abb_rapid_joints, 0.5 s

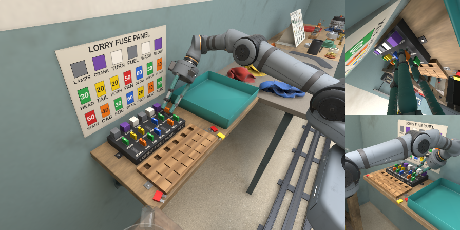R joints 30 -18 73 37 11 101 -54, 700 24 78, -1 69 -72, 2 -72 -69, 34. Torso joints 726. Base. Camera 265 519 542, 50 -62 -61, -76 -65 3
MoveAbsJ [29.7,-18.2,72.7,36.7,11.5,101.2,-53.9], vmax, fine, tool0;
g_MoveTo 34.0;
Set_torso [726.4];
Set_base [0.0,0.0,0.0];

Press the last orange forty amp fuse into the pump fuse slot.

MoveAbsJ [29.7,-18.2,73.2,36.7,11.7,100.8,-54.0], vmax, fine, tool0;
g_MoveTo 25.8;
Set_base [0.0,-0.2,0.0];
